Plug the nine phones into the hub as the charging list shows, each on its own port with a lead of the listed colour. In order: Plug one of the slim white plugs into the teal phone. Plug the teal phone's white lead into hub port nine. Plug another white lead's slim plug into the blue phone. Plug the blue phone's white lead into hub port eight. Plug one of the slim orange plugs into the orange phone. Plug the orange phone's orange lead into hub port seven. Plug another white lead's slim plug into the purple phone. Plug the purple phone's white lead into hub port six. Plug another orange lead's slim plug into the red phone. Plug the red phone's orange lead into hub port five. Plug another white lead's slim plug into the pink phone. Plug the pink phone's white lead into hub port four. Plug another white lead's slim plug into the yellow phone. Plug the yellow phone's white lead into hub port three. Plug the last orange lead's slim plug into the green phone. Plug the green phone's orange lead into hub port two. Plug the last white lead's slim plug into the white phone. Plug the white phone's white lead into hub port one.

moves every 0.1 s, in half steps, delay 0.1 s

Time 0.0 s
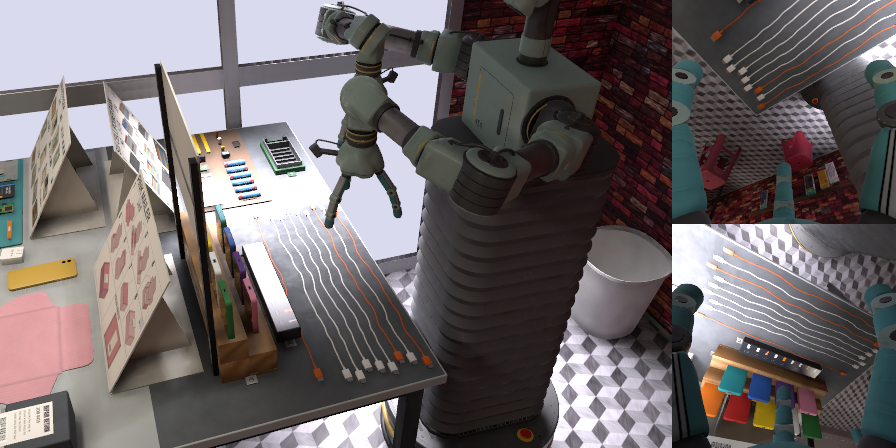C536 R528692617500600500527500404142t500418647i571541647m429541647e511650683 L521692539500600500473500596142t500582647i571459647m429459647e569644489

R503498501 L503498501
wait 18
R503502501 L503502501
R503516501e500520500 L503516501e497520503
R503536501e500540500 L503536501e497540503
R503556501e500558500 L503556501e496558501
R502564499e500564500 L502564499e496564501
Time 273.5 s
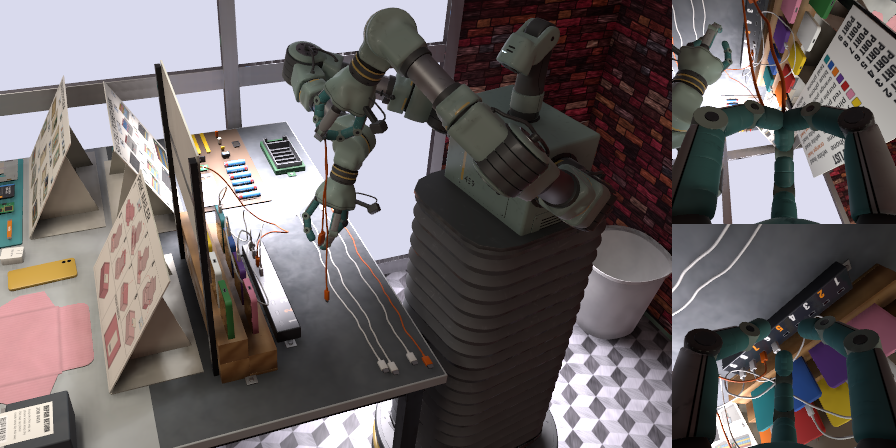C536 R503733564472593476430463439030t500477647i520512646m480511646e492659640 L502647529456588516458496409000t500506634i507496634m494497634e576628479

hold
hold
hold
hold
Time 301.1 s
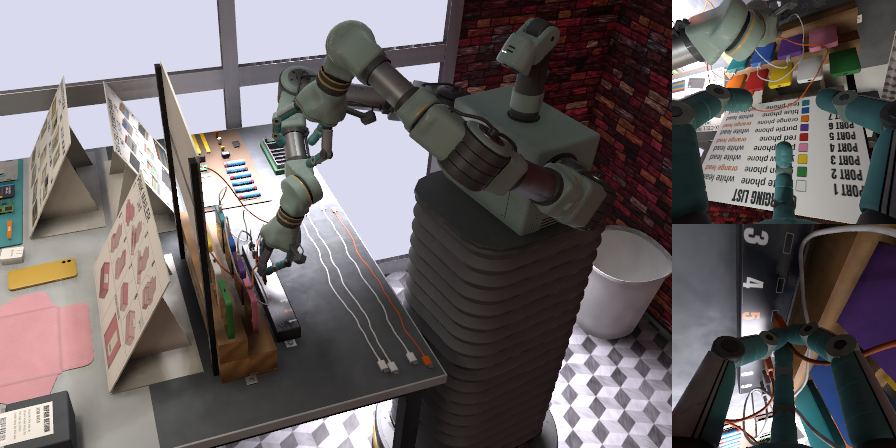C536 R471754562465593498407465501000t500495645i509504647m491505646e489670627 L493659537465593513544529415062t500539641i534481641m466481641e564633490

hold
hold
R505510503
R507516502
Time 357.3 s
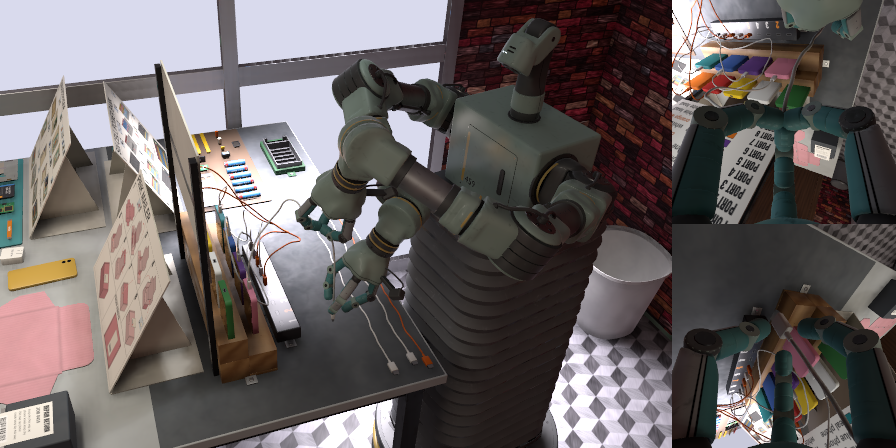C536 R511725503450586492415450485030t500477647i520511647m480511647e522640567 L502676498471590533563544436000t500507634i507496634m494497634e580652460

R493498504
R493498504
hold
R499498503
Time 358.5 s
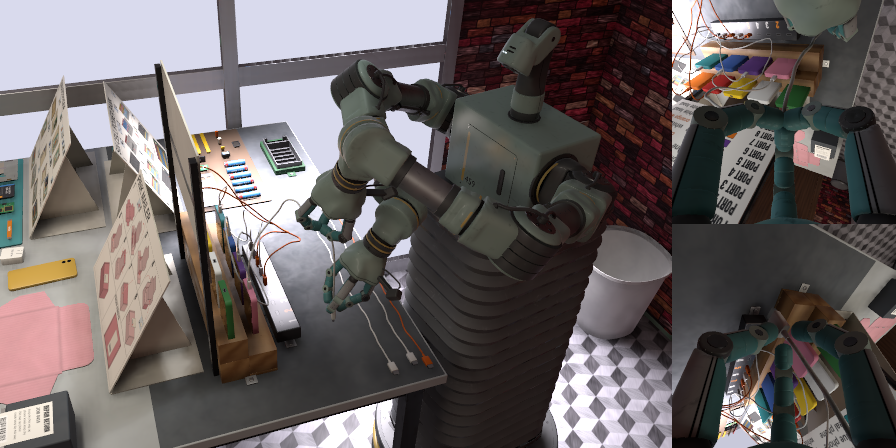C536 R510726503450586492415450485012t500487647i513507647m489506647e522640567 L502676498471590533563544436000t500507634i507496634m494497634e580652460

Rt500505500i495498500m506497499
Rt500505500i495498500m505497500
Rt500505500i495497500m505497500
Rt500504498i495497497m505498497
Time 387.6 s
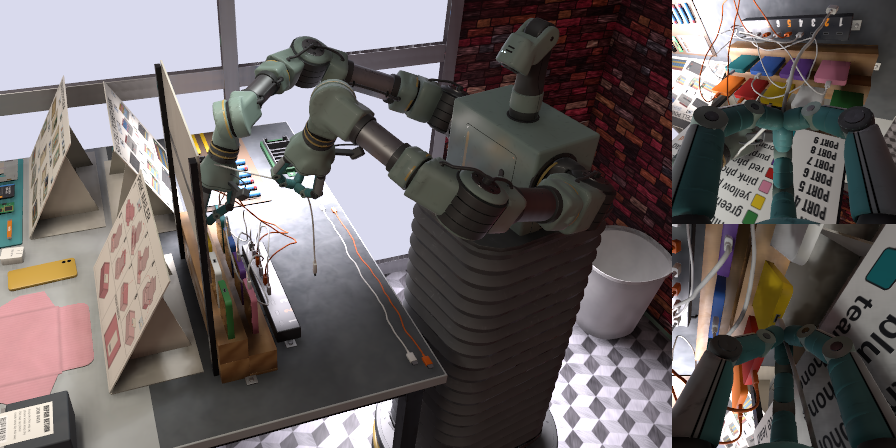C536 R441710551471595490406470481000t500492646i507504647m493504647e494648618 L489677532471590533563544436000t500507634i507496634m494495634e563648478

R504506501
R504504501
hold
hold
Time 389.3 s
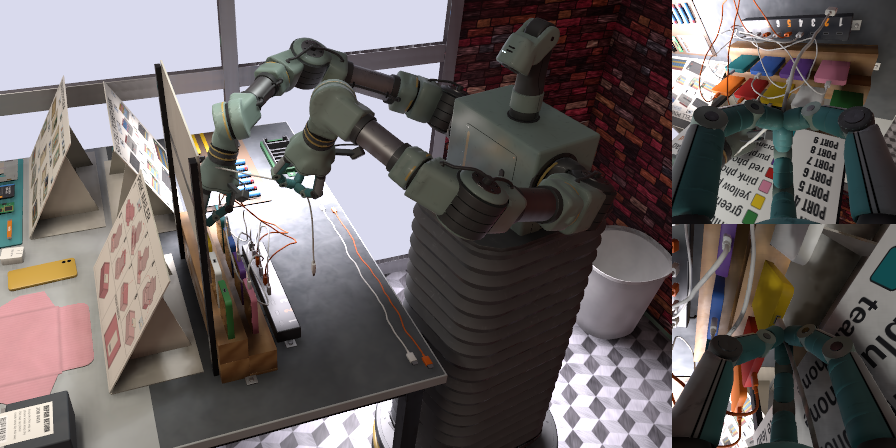C536 R441712551471595489407470481000t500492646i507504647m493504647e494649618 L490677532471590533563544436000t500507634i507496634m494495634e563648478

R509518503
R509522503
R508524504
R507524502
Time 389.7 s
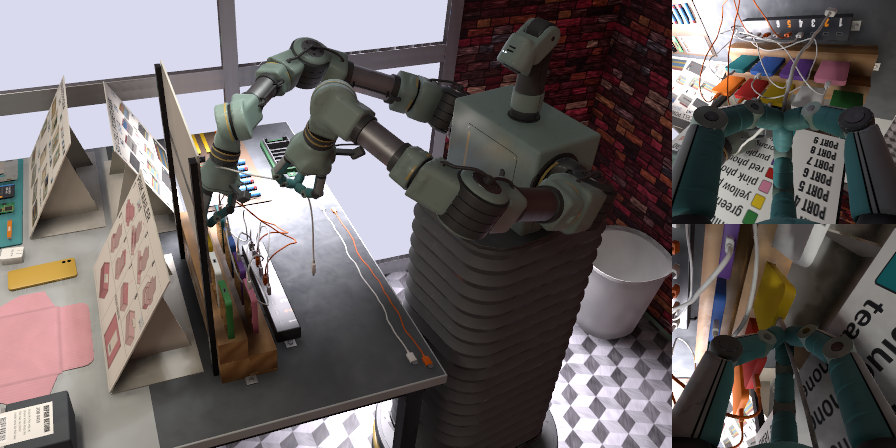C536 R441712552471595489407469482000t500493646i506505647m493505647e494650619 L490677532471590533563544436000t500507634i507496634m494495634e563648478

R505524503
R505524503
hold
hold
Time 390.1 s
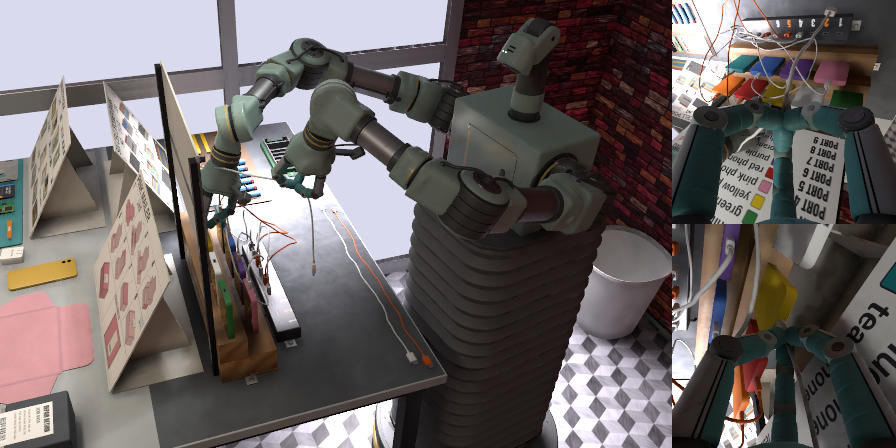C536 R441713552471595489407469482000t500493646i507505647m494505647e494650619 L490677532471590533563544436000t500507634i507496634m494495634e563648478

R505512503m510493494
R505508503t500500498i495496496m505496496
R505506503t500491500i505502499m494502499
R505502503t500485501i512506500m487506500
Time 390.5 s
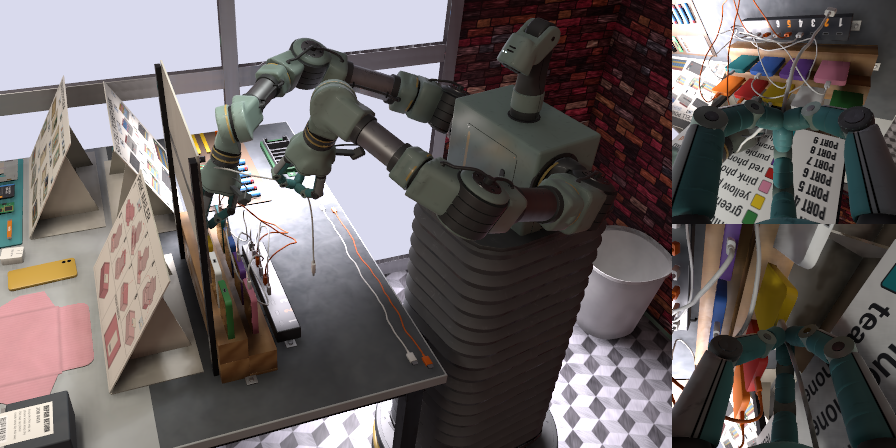C536 R441713552471595489406470482002t500491645i507505646m493505646e494650619 L489677532471590533563544436000t500507634i507496634m494495634e563648478

R505498503t500485501i514507500m486507501
R507494502t500491501i514506501m488506501
R513490502i507503500m495502500
R522488504i502500500m499500500
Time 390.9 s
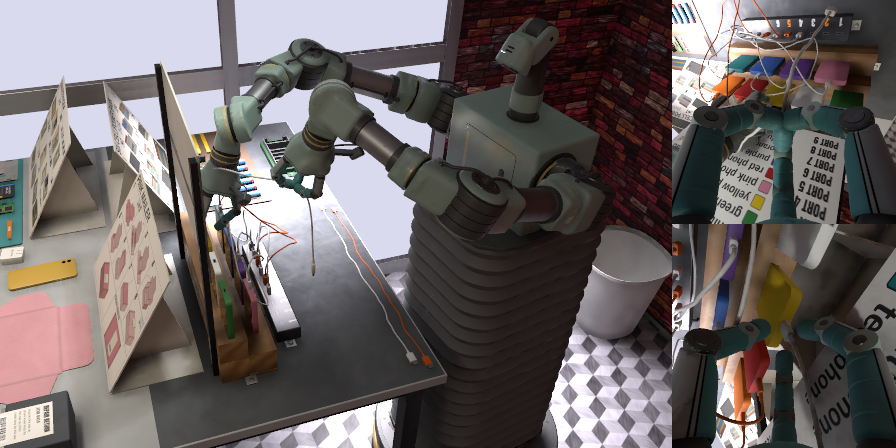C536 R442713552472595489406471481032t500477647i521512646m479512646e494650620 L489677532471590533563544436000t500507634i507496634m494495634e563648478

R540484507i499499500
R558480511
R574478515501498502500
R584478520501494502500
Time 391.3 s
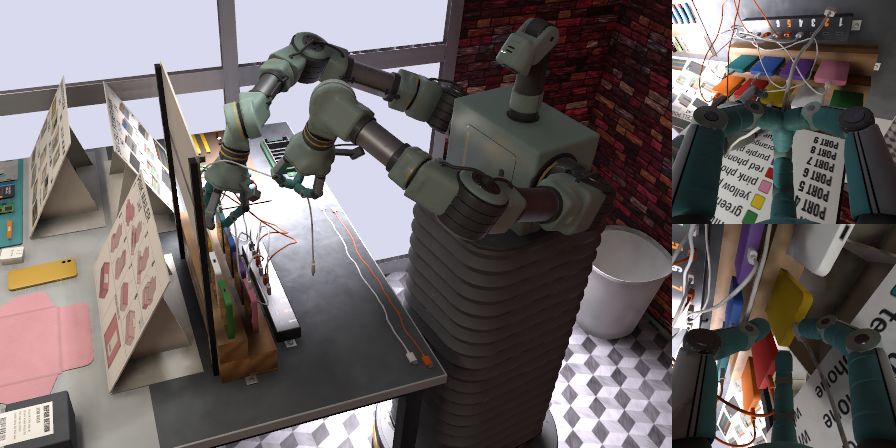C536 R449711553472595489406470481031t500477647i521512646m480511646e495646624 L489677532471590533563544436000t500507634i507496634m494495634e563648478

R592484526501484504500 L504496501
R598490533501470504500
R612496543500456508500
R622500550500446508500
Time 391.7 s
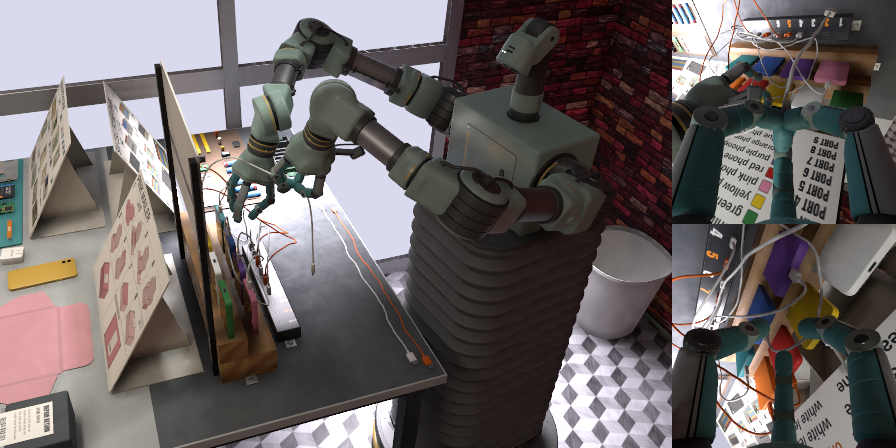C536 R464710558471595486411468469031t500477647i520511646m480511646e497642634 L490677532471590533563544436000t500507634i507496634m494495634e563648478

R631508552501440510500 L504496501
R629520546501440510500
R616546531500454508500
R601568515
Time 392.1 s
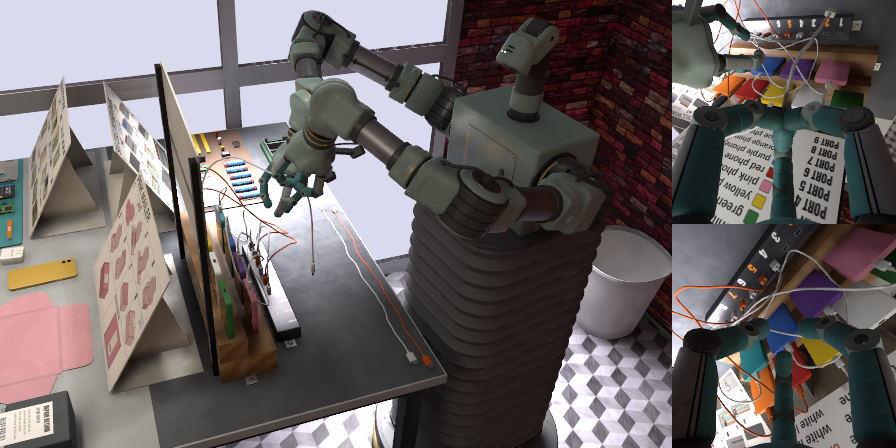C536 R481712565470593478425463446031t500477647i520511646m480511646e499643646 L490676532471590533563544436000t500507634i507496634m494495634e563648478

R577580499
R556578491 L503498497
R537560491
R525542494
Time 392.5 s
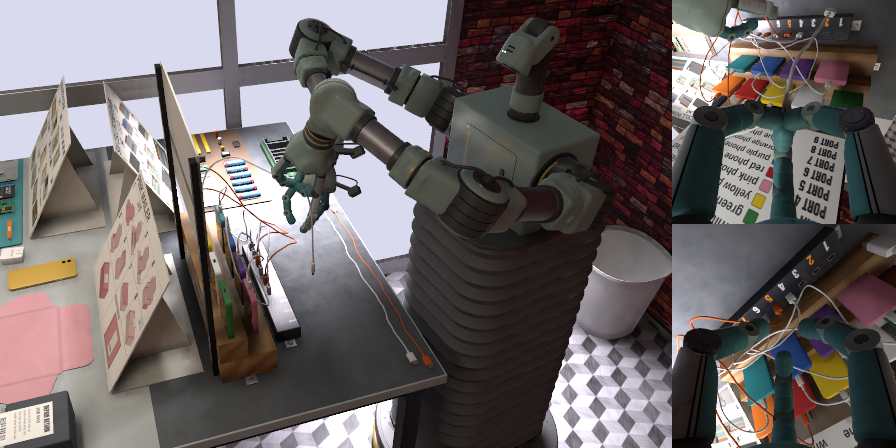C536 R493725565471593476430462440031t500477647i520511646m480511646e496649645 L490676532471590533563544436000t500507634i507496634m494495634e563648478

R516522497500498500500
hold
hold
hold
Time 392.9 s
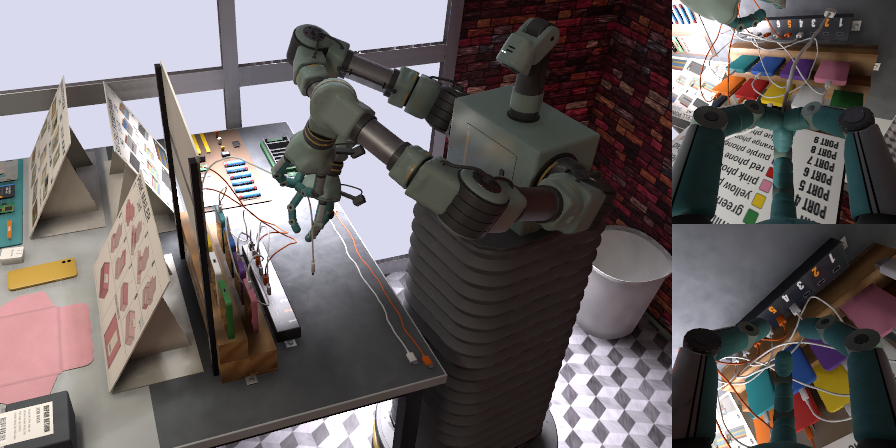C536 R495728565472593475430462439031t500477647i520511646m480511646e495651643 L490676532471590533563544436000t500507634i507496634m494495634e563648478

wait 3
R506496494500504500500
R510494486500508500500
R520492471500516500500
R530490453501526497500
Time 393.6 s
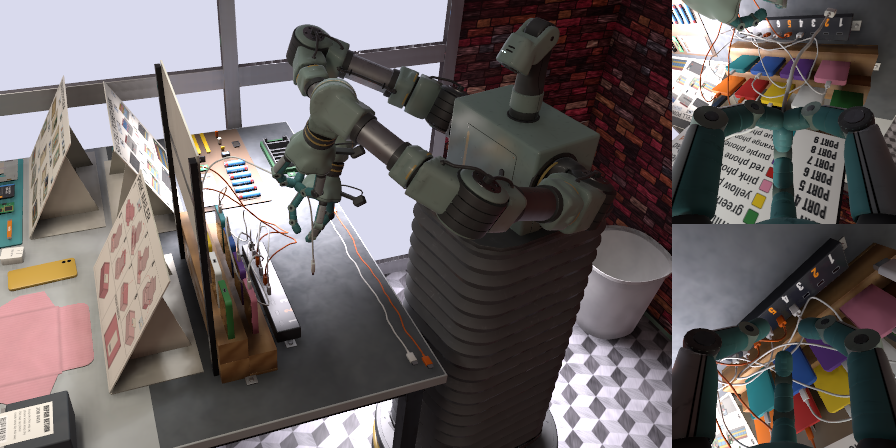C536 R495728564471593476429462440031t500477647i520511646m480511646e495650642 L490676532471590533563544436000t500507634i507496634m494495634e563648478

R542486433501536497500
R552482417503546495500
R560480402503556495500
R562480395503560497500
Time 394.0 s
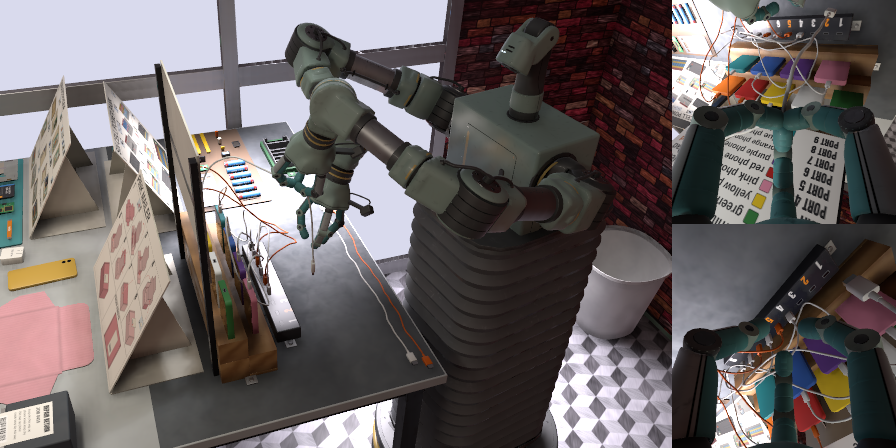C536 R501726553469594483417465456031t500477647i520511646m480511646e498641619 L490676532471590533563544436000t500507634i507496634m494495634e563648478

R541484403499554504500
R513488421496542514500
R480494448494526523500
R461500468494512527500
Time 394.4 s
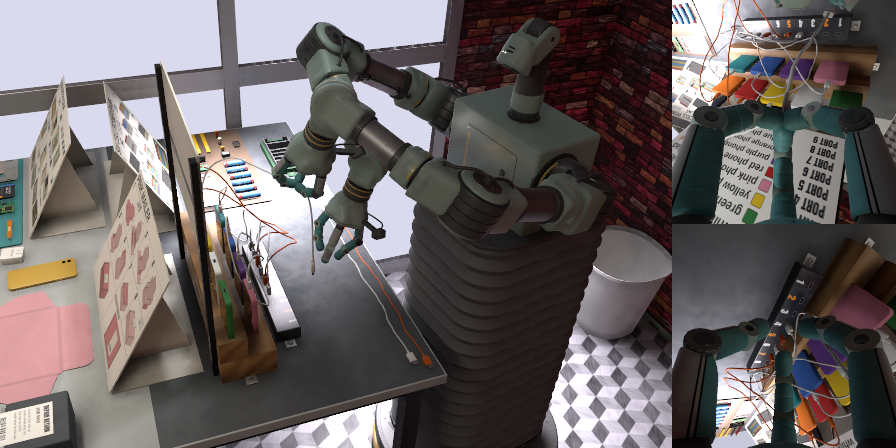C536 R507724539463593493409462481031t500477647i520511646m480511646e506634598 L490676531471590533563544436000t500507634i507496634m494495634e563648478

R458502486494504523500
R467500494495500518500
R480498498
hold
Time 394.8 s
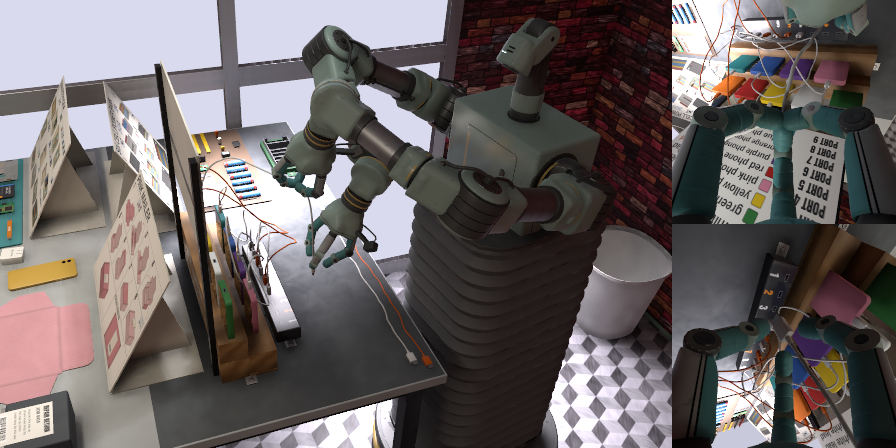C536 R500724536452587492414451485031t500477647i520511646m480511646e507634595 L490676532471590533563544436000t500507634i507496634m494495634e563648478

hold
hold
R499498504
R498498507t500505500i497499501m503498501
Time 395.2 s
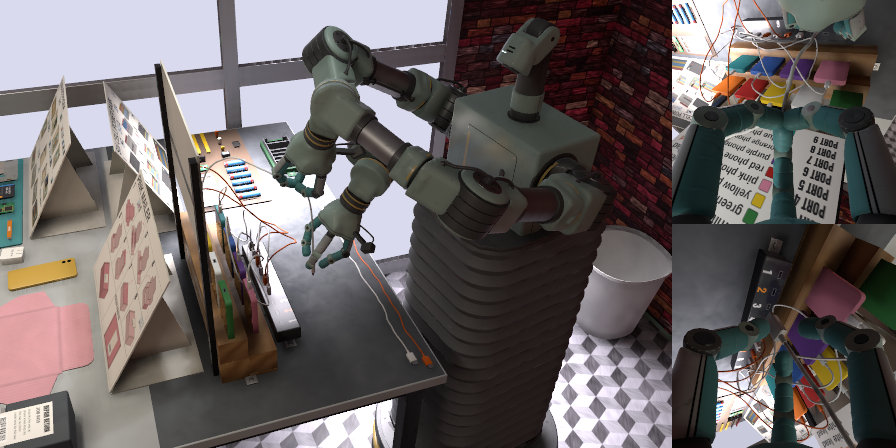C536 R499724536450586491415450485031t500477647i520511646m480511646e507634595 L490676532471590533563544436000t500507634i507496634m494495634e563648478

R499498509i496498501
Rt500506500i496498500m504498500
Rt500506500i495497500m505497500
Rt500505500i495497500m505497500
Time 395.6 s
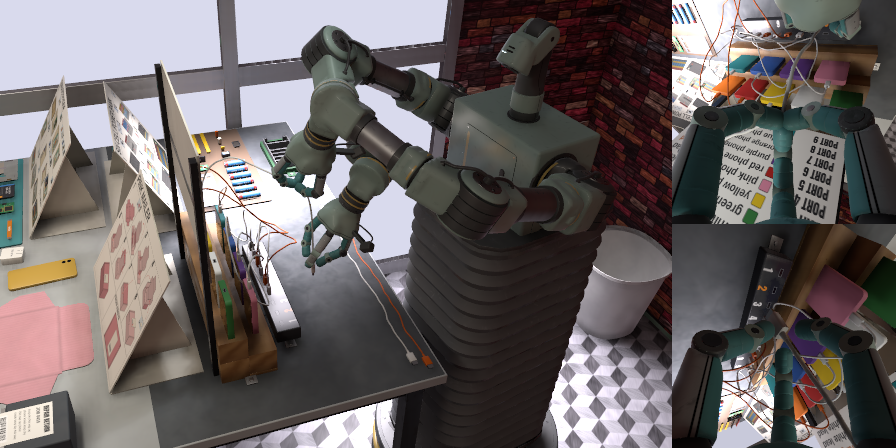C536 R499724536451586491415450485022t500482647i517510647m483510647e507634596 L490676532471590533563544436000t500507634i507496634m494495634e563648478

Rt500506500i495497500m505497500
Rt500506500i495497500m506497500
Rt500506500i495497500m506497500
Rt500506499i495497499m506497499
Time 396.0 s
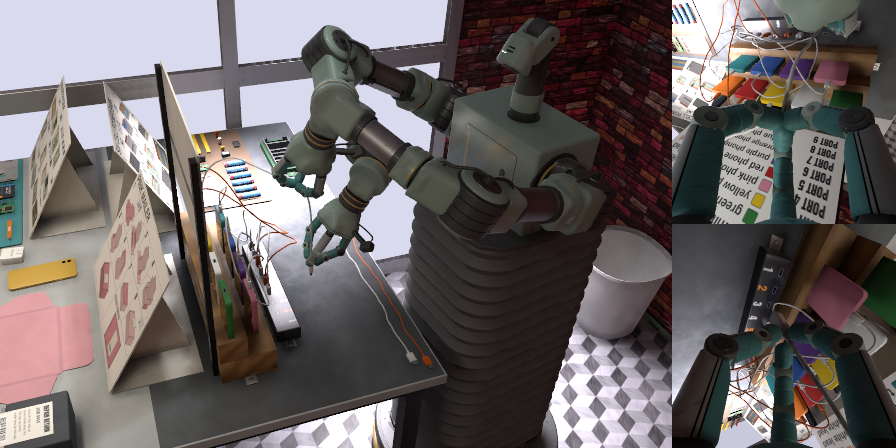C536 R499724536451586491415450485008t500490647i511507647m489506647e507634596 L490676532471590533563544436000t500507634i507496634m494495634e563648478

Rt500505499i494497499m506497499
Rt500502499i496498498m504498498
Rt500505498i492496496m508496496
Rm508495495
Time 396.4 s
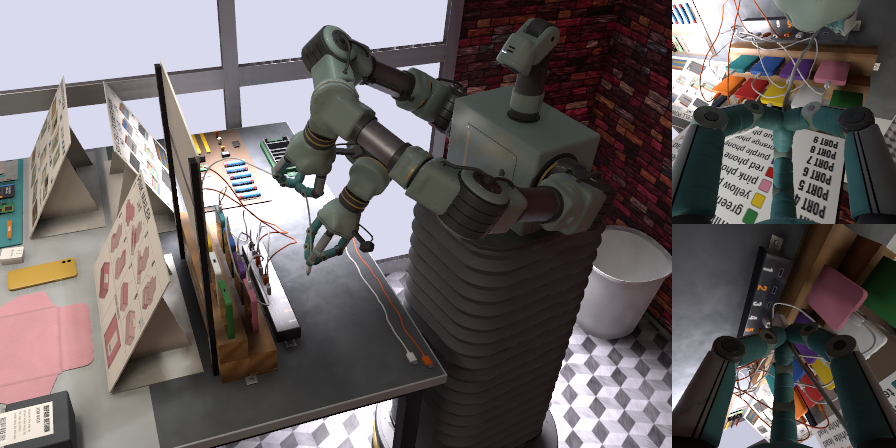C536 R499724536451586491415450485002t500493647i510505648m492505648e507634596 L490676532471590533563544436000t500507634i507496634m494495634e563648478

Ri492496496
hold
hold
R501496502496502499500t500507497i489494494m511494494 L503498501
R501496502491502497500t500507496i488494493m512494493 L503502501
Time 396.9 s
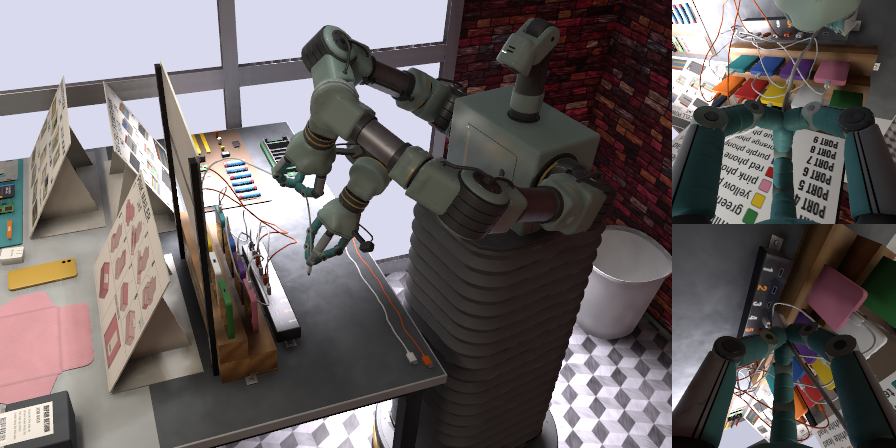C536 R499724536451586491415450485001t500494647i509505648m492504648e506634596 L490676532471590533563544436000t500507634i507496634m494495634e563648478

R501494502481500493500t500507496 L503506501
R501492504472500490500t500507496m512493493 L503512501
R502490506460500487500 L503514503
R500490506451500484500 L503514503m507505494
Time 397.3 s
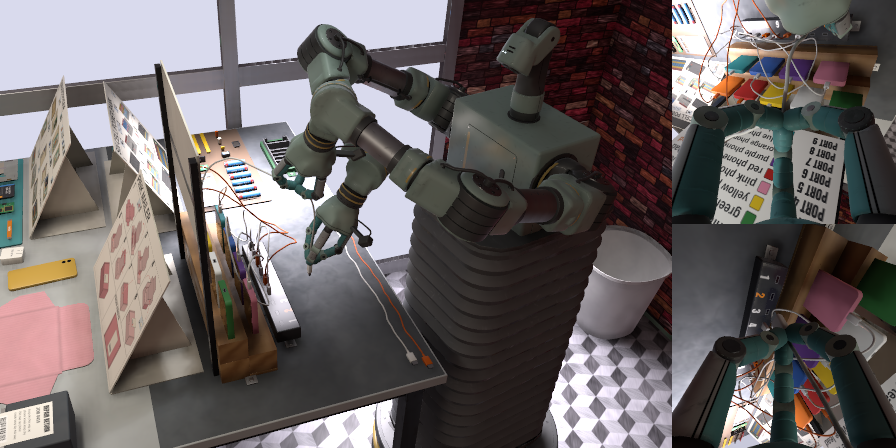C536 R499724536454587480413452492001t500495646i509505648m492504648e502636604 L490678532471590533563544436000t500507634i507496634m494495634e563649478

R500490508446500481500 L503512503t500502500i499500499m499501499
R500490508444500480500 Lt500516504i514492505m484492505
R500488506449500482500 L503504501t500528506i525485507m474486507
R502490506455500484500 Lt500526505i525486506m475486506
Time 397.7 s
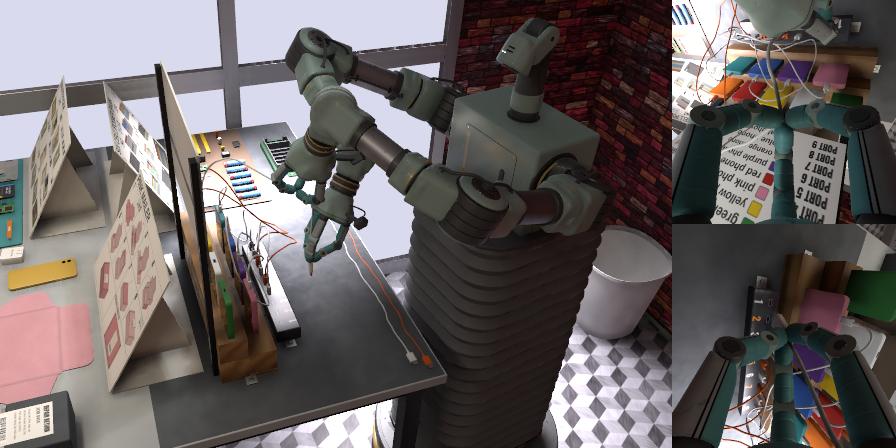C536 R499722537463581455408461505001t500495646i509505648m492504648e495646622 L490680532471590533563544436025t500521638i518490638m482490638e563650477

R501492504467500489500 Lt500518503m484491503
R503494501477500493500 Li507496501
hold
L504496499
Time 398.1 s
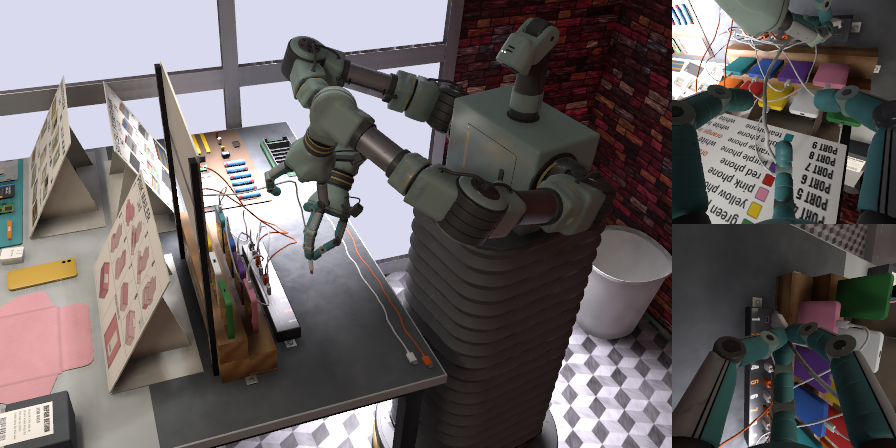C536 R498721537467575443406467511001t500495646i509505648m492504648e493654631 L490680532471590533563544436061t500538641i533481641m467481641e563650477

L505490496498502501500
L510482493495504504500
L515468487489508505500
L521456479483510507500
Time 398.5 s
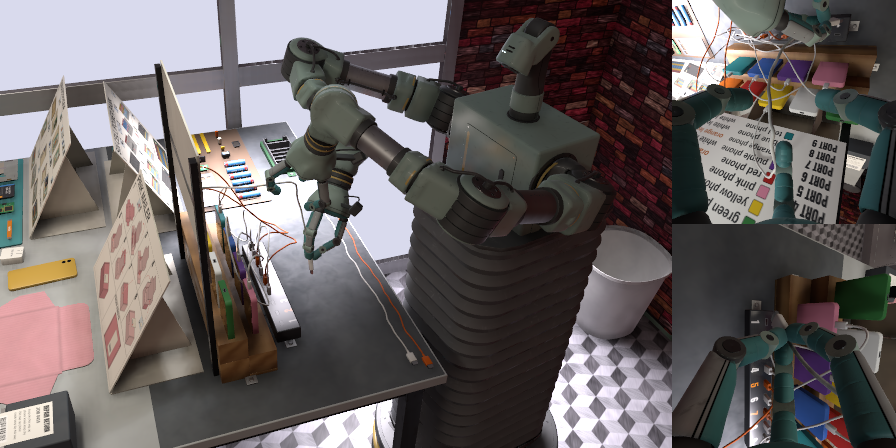C536 R498721536468575442406468511001t500495646i509505648m492504648e492654632 L490679531471590532562543435061t500539641i533481641m467481641e564649477

L524446476480512508500
L527442473478514509500
R499502503502498499500 L527440473478516509500
R494510506506496500500 L527438471478516509500
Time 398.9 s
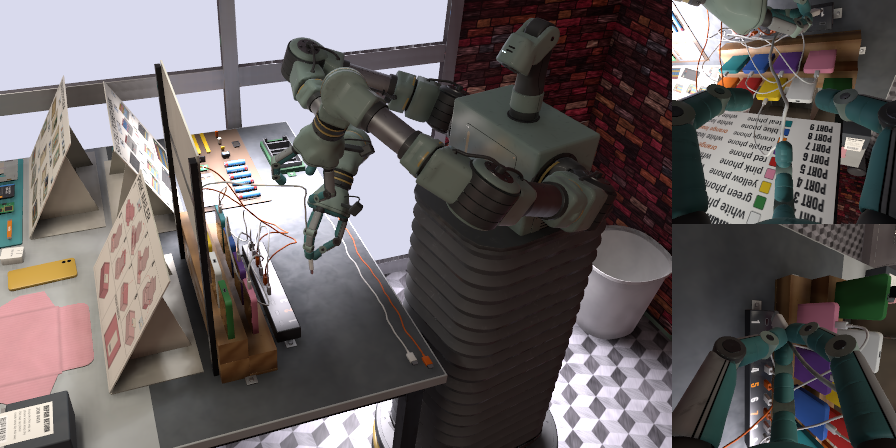C536 R498721537468575442406468511001t500495646i509505648m492504648e492654632 L493671527468592524556539426061t500539641i533481641m467481641e567643477

R483522512515490500500 L527440471478516509500
R470536520523486501500 L525442473480514508500
R455550524534480500500 L523452478483512507500
R444562530544478501500 L518464484487508504500
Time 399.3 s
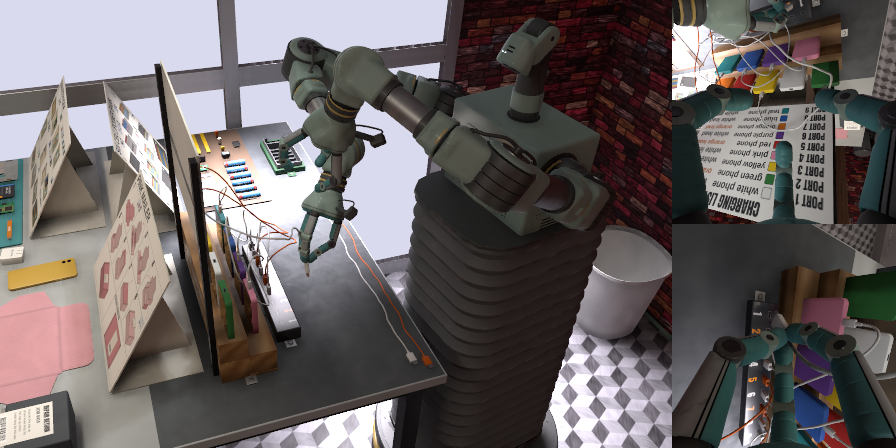C536 R494727539471581449406467501001t500495646i509505648m492504648e492654633 L497661522465593516546531417061t500539641i533481641m467481641e573633478

R435572526554482506500 L511478488
R431576521560490513500 L506488494
R436572516560494519500 L503494497498502501500
R446564508555498521500e504512390
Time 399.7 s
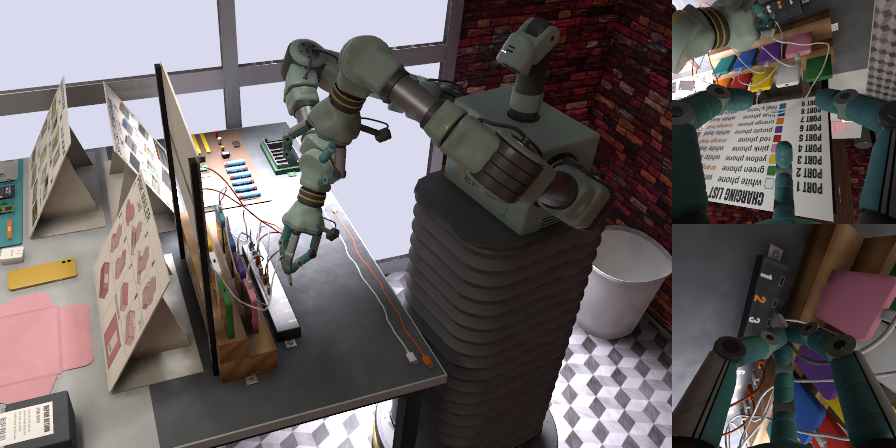C536 R483739544470592473408465483001t500495646i509505648m492504648e493653621 L498659521465593513544529415061t500539641i533481641m467481641e574631479

R460558506541500517500e498534419
R474554504528500510500e495546443
R485546505
R494536502
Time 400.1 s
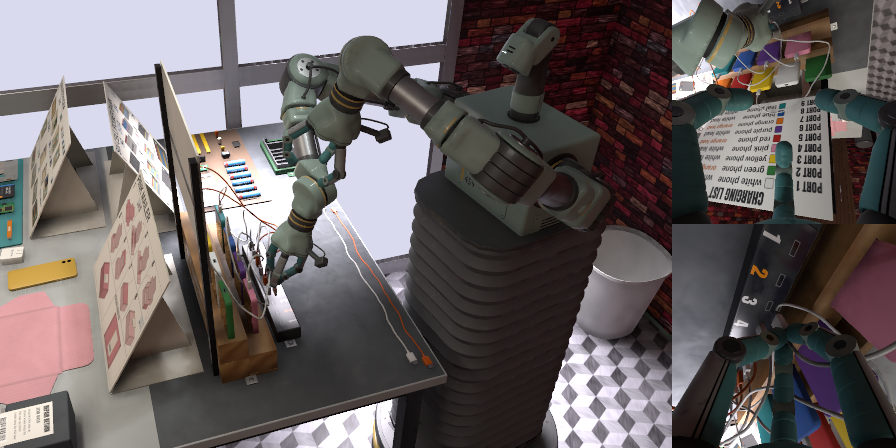C536 R477749545464593491410463476001t500495646i509505648m492504648e492658611 L498659521465593513544529415061t500539641i533481641m467481641e574631479

R499522503
R500510500501500502500
L504498501
hold
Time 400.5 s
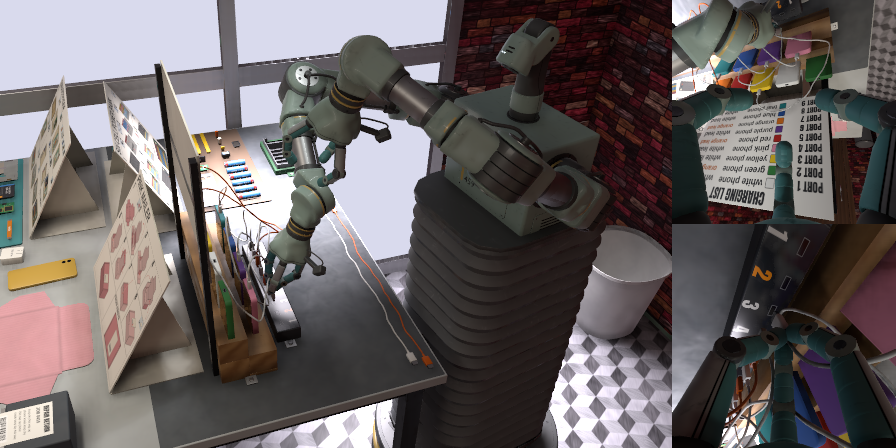C536 R477752545464593492411463475001t500495646i509505648m492504648e492660610 L498659521465593513544529415061t500539641i533481641m467481641e574631479

R504498501
hold
hold
hold
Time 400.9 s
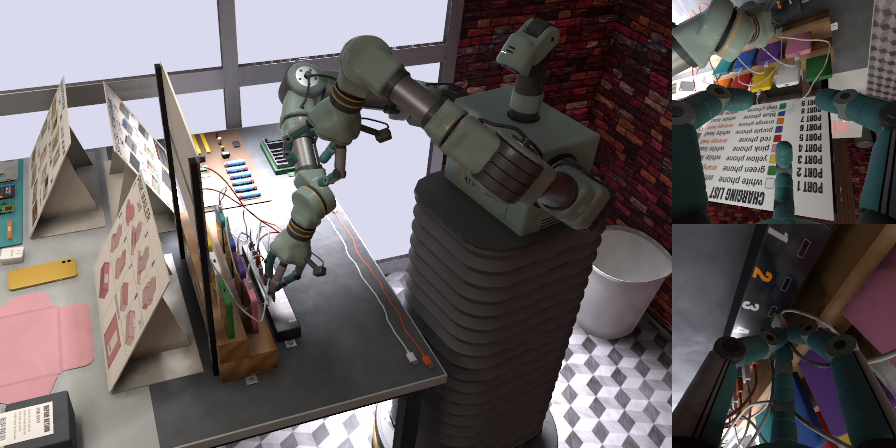C536 R477752545463593492411462475001t500495646i509505648m492504648e492660610 L498659521465593513544529415061t500539641i533481641m467481641e574631479

hold
R501500504497502505500
R502504506492502509500
R502508506
R503510503
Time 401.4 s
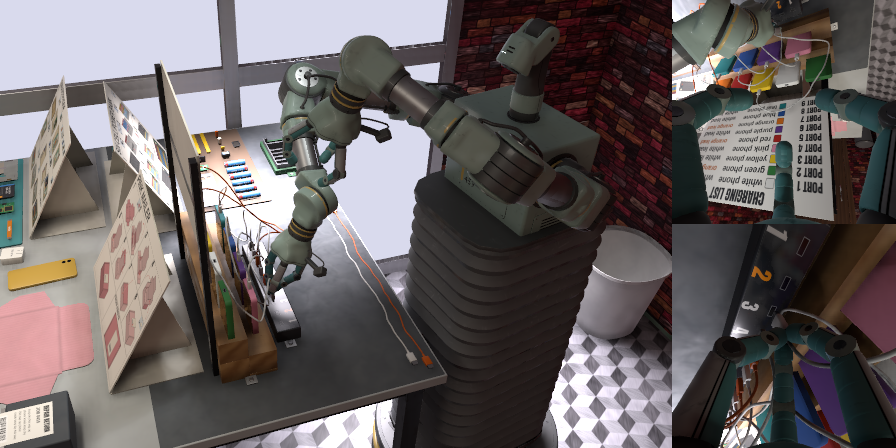C536 R477753545460591490412459477000t500495646i509505648m492504648e492661610 L498659521465593513544529415061t500539641i533481641m467481641e574631479

R501510502
R501510502
R501508502
R503508501
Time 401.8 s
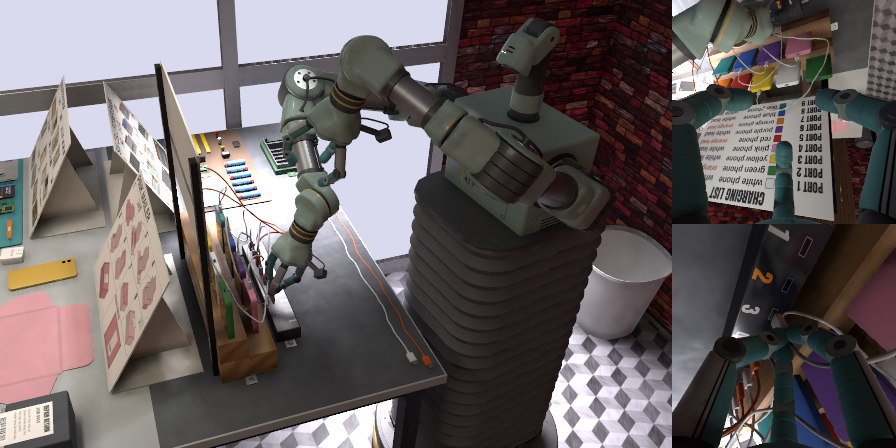C536 R477754546460591489412458477000t500495646i509505648m492504648e491662611 L498659521465593513544529415061t500539641i533481641m467481641e574631479

hold
hold
hold
R505512503
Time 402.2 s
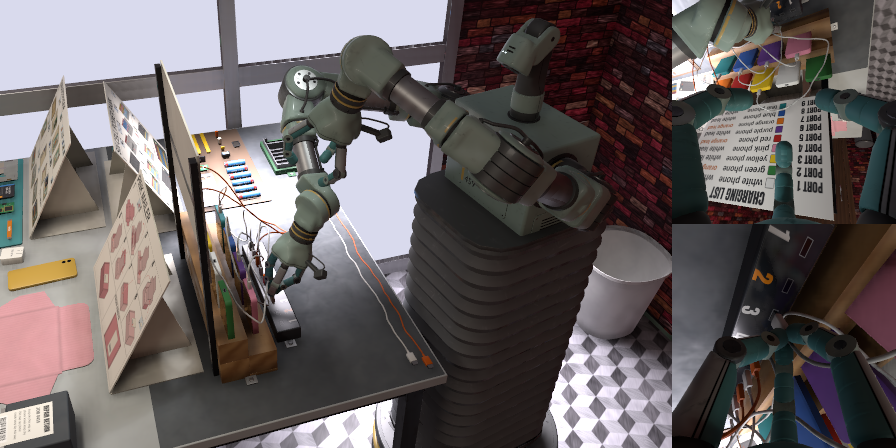C536 R477754546459591489412458478000t500496645i510505648m492505648e491663611 L498659521465593513544529415061t500539641i533481641m467481641e574631479

R507518502
R509522503
R510528505e494536500
R512530505e492542507
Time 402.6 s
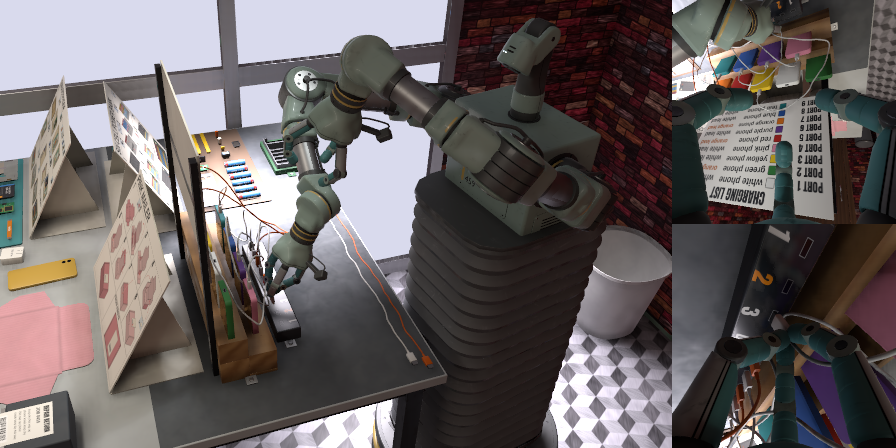C536 R477755545458590488413457478000t500498644i510507648m492506648e491663610 L499658521465593513544529415061t500539641i533481641m467481641e574631479

R510532505e492546507
Re495534504
hold
R506520505
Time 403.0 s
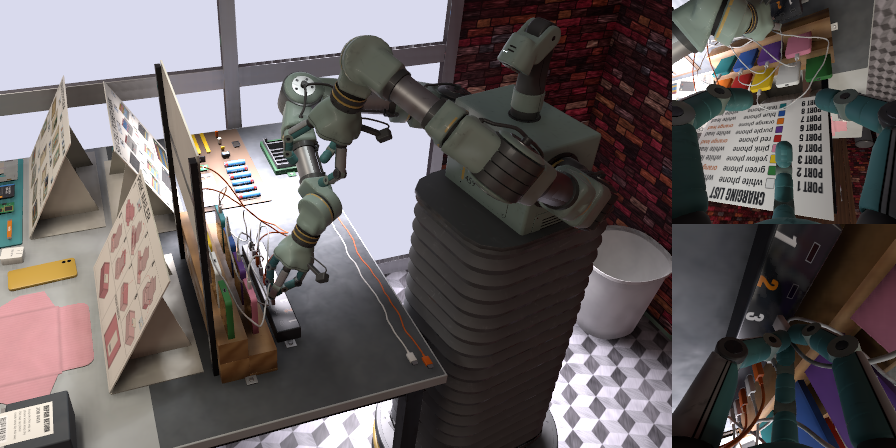C536 R477757546458590488413457478000t500499644i510507648m492507648e490667612 L499659521465593513544529415061t500539641i533481641m467481641e574631479

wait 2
R506514505t500501499i489492493m510492493 L506504498t500495496i493504492m507504492
R506510505t500492501i497497496m501497496 L512514498499502498500t500487492i490506492m510506492
R506506505t500482503i507502499m491503499 L526528496497506497500i491505493m509505493
R506500505t500481503i510504500m488505500 L540544494496510495500t500493495i492504497m508505497
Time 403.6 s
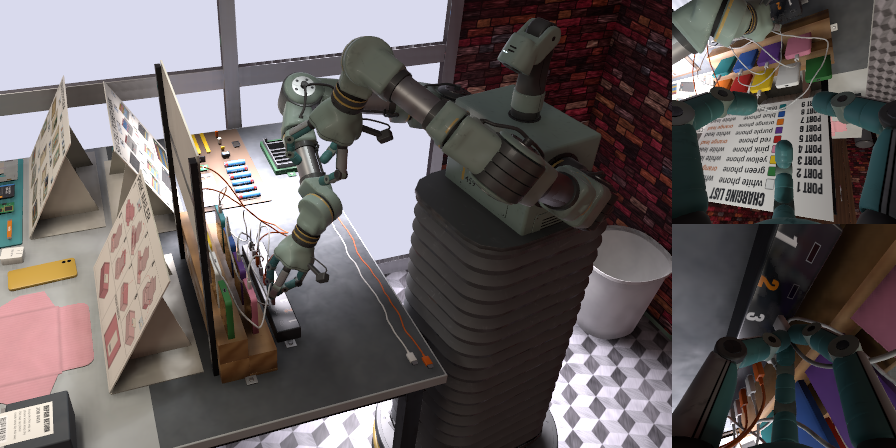C536 R477757546459590488413457478003t500495644i510507646m492507646e490668612 L499660521465593513544528415044t500530636i526485634m474485634e575632477

R506496505t500486502i511505501m487505501 L560562492494516495500i490506499m510506499
R505490503t500493500i511504501m489505501 L577580491494520494500t500499499i495503500m504503500
R509484503i504502500m490504501 L589600496493524490500t500496500i496503500m504502500
R516478505i501500500 L595614502490526488500t500494500i497502500m503502500
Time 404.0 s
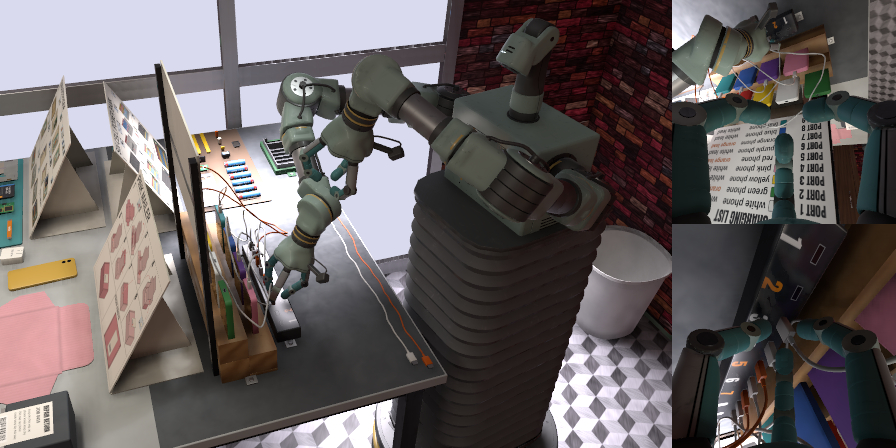C536 R478757546460591489412458477028t500478647i520512647m482511646e490667612 L506669519468594513538525411029t500526632i518490633m482490633e578636471

R530468510i498499500 L593624515490526486500
R544456514t500495500i503502500m491504500 L589626529490528486500t500496500m502501500
R551442518500498500500t500486500i511506500m486507499 L581628546490528486500t500499500
R549430523501494497500t500480500i517510500m486509500 L573626561490530486500t500499499i496502498m503502498
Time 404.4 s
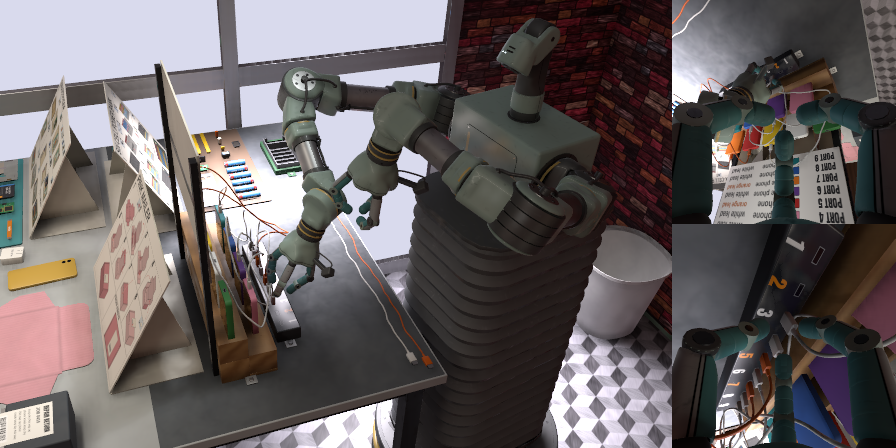C536 R483752547460591489412458477039t500474647i522513647m473515647e491661613 L522690521477597511525517405020t500520633i515492633m485492633e580647462

R535422527503488495500m491506500 L563626575490528486500t500498500i499500500m501500500
R520418531505482494500 L554624586490528486500t500498500i498501499m502501499
R509416537505480494500 L546622595490528488500i502499501m499499501
R502416541504478492500 L543618600492528488500
